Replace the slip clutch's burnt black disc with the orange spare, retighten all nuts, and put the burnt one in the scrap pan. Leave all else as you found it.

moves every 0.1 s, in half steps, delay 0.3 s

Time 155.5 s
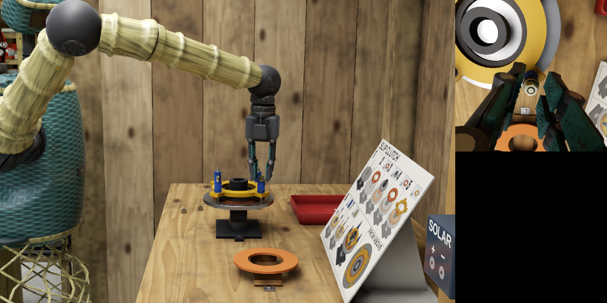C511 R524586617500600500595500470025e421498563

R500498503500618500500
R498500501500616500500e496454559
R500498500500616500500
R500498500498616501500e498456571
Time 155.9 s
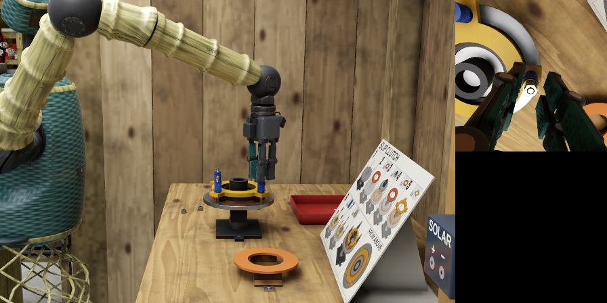C511 R524586617500600500540500408025e420488572

R500498500498616501500
R498500501499616498500e499460581
R498500501499618498500
R498498501500616500500e506468588
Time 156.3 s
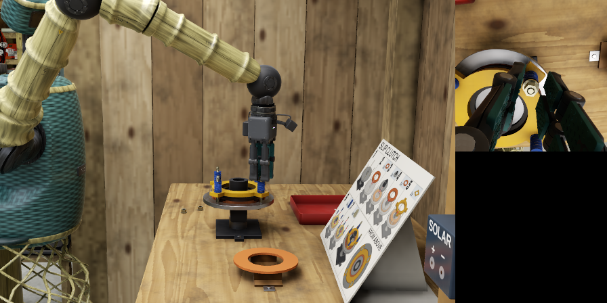C511 R524586617500600500456500410025e419478586

R501498502500616500500
R500500500498616501500e510478593
R498500501498616501500
R498500501500610500500
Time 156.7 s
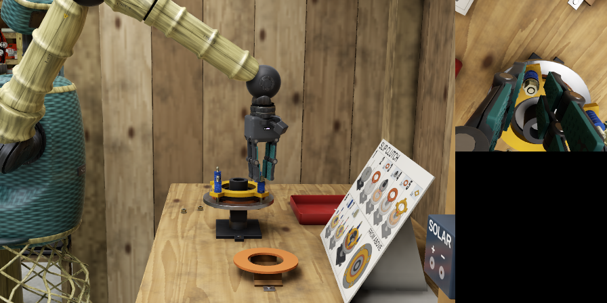C511 R524586617500600500403500477025e419470605

R500500500499572498500e506494561
R500500500499528498500
hold
hold
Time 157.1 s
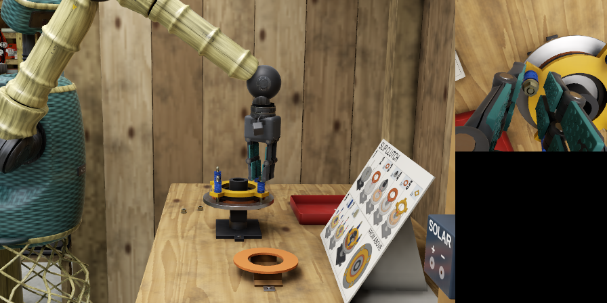C511 R524586617500600500417500555025e421466625

R500498503498498501475
hold
hold
hold
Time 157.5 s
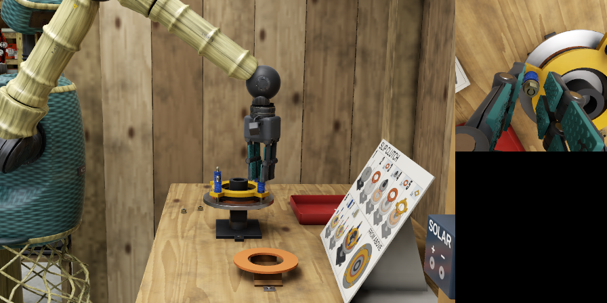C511 R524586617500600500420500560025e421466628

R500500500500494500500
R500500500500458500500
R500500500501414502500e492508422
R500500500503390500500
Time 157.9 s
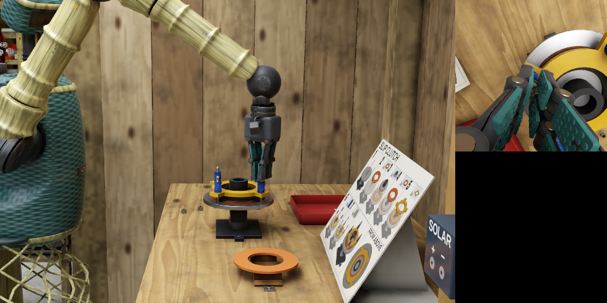C511 R524586617500600499419500559008e422466628

R500500500503386500500
R500498500501384502500e492526400
R500498500503384500500
R500498500503386500500
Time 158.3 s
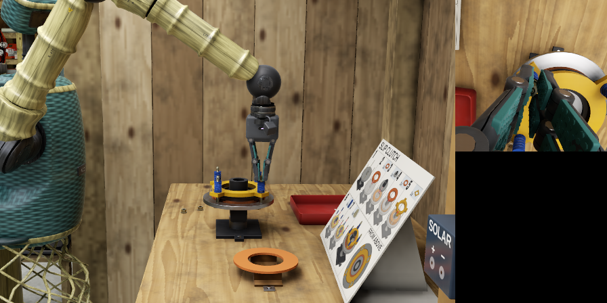C511 R524586617500600499400500500008e420467616

R501498502501386502500e500540409
R501498502501386502500
R501498502503386500500
R500498500503386500500e502550424
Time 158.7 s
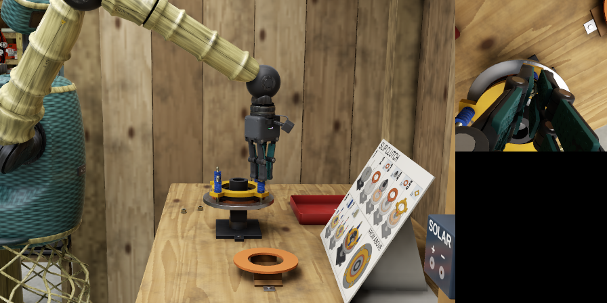C511 R524586617500600499435499424008e419473596

R500498500501384502500
R500498500501386502500e504552435
R501498502501388502500
R501498502501386502500e506550447
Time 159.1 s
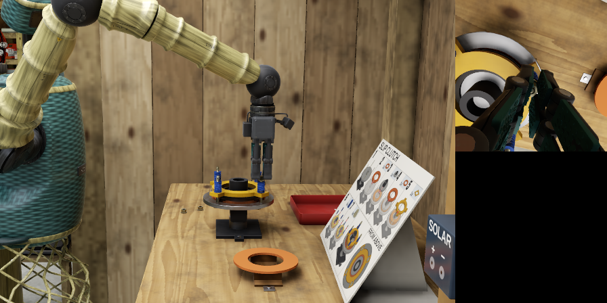C511 R524586617500600499515499401008e419482580

R501496502501386502500
R500496500501388502500e506548458
R500496500500390500500
R500496500500392500500
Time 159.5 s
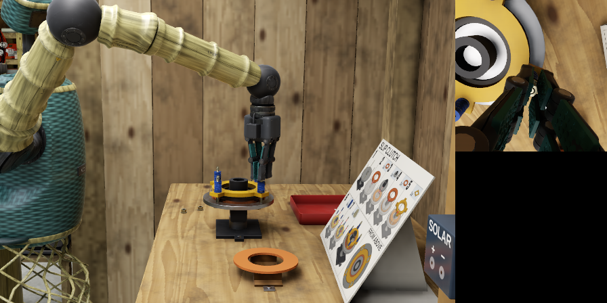C511 R524586617500600499584499446008e420493567

R501496502501390502500e508542469
R501496502501390502500
R500496500500390500500
R500496500500392500500e506536476
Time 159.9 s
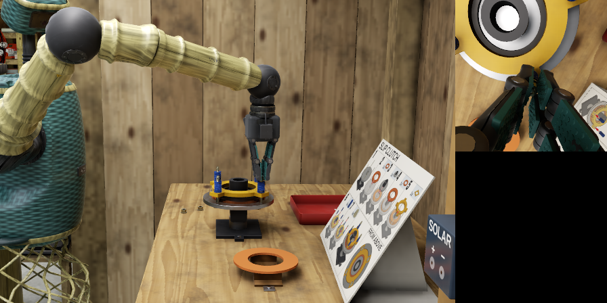C511 R524586617500600500597500525008e421502560

R500496500501392502500
R500496500503410500500
R501496502500442500500
R500496500500470500517
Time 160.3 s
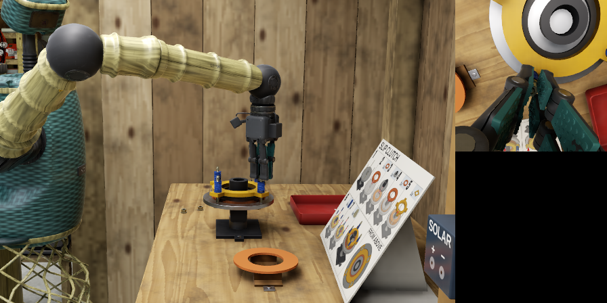C511 R524586617500600500548500588008e423510554

Re502508496
hold
hold
R500502503500524500500
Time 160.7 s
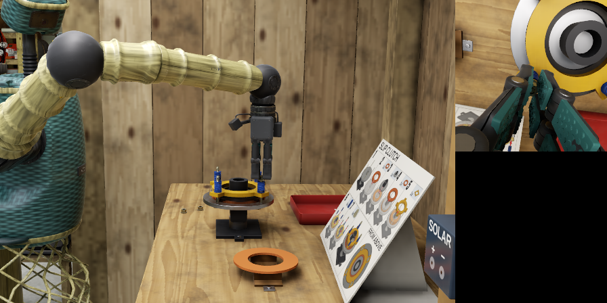C511 R524586617500600500511500599014e423514552

R500500503500566500500
R500498503500596500500e496472517
R500498503500606500500
R498500501500608500500e494468521
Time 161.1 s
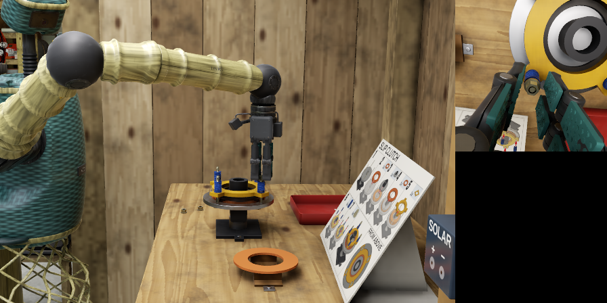C511 R524586617500600500524500597025e423514552

R500498500500608500500
R500498500500606500500e496464525
R500498503498608501500
R498500501498612501500e495460531
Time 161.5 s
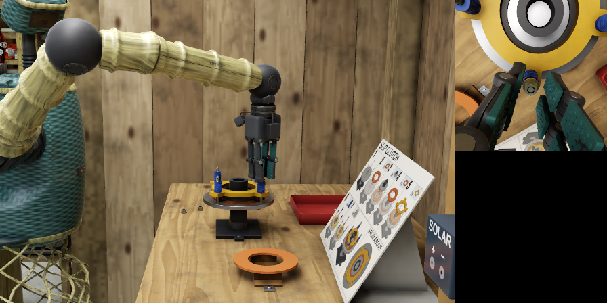C511 R524586617500600501586500551025e422507556

R498498501499612498500
R500500500499612498500e492458536
R500498503500610500500
R501498502500612500500e496456546
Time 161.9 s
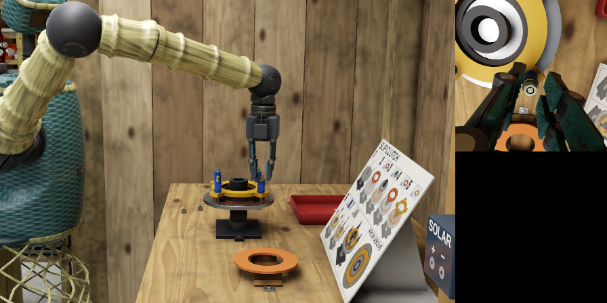C511 R524586617500600500596500472025e421499562

R500498500500612500500
R498500501500612500500e496454556
R498500501500612500500
R498500501498610501500e497458564
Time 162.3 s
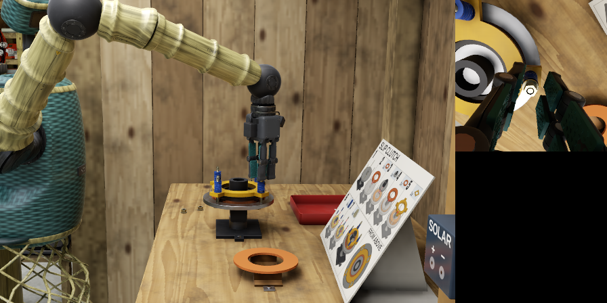C511 R524586617500600500544500410025e420489571

R498498501498612501500
R500498500500612500500e501460574
R501498502499610498500
R500500500500598500500e502470572
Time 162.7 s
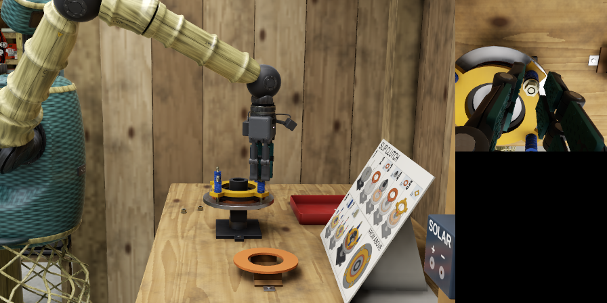C511 R524586617500600500462500407025e419480584

R498498501500558500500
R500500500
hold
R500500500
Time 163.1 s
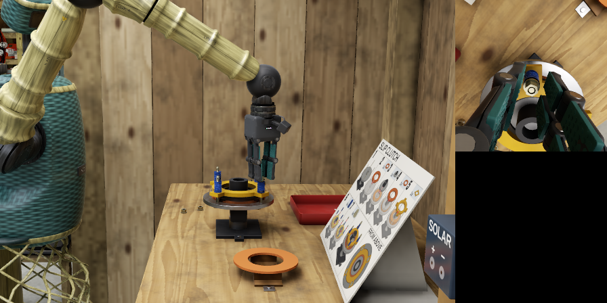C511 R524586617500600500409500458025e419472600

R498498501498500501475
hold
hold
R500500500
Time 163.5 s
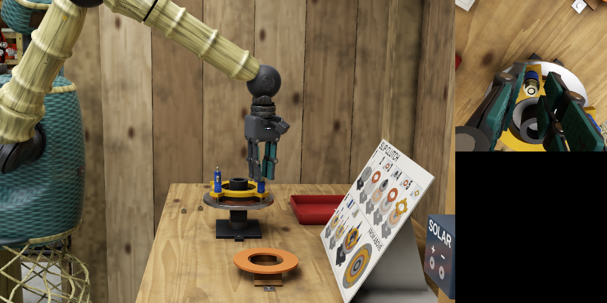C511 R524586617500600500408500460025e419471602

R500500500500486500500e500506482
R500500500500444500500
R500498500502406499500
R500498500502392499500e497538418
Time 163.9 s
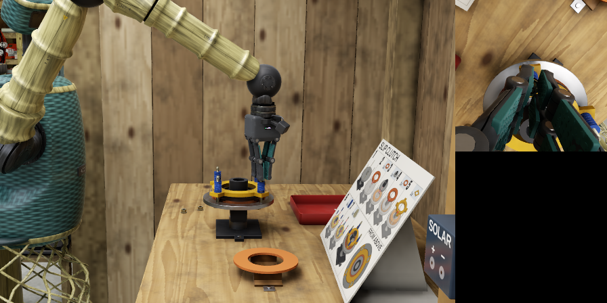C511 R524586617500600500409500459008e419471603

R500498500500390500500
R501496502501390502500e502546424
R501496502503390500500
R501496502503390500500
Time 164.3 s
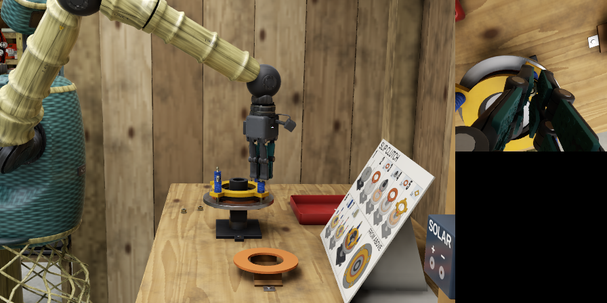C511 R524586617500600499454499411008e419476590

R500496500502390499500e504548441
R500494500500390500500
R500494500501388502500e506548449
R501494502501390502500
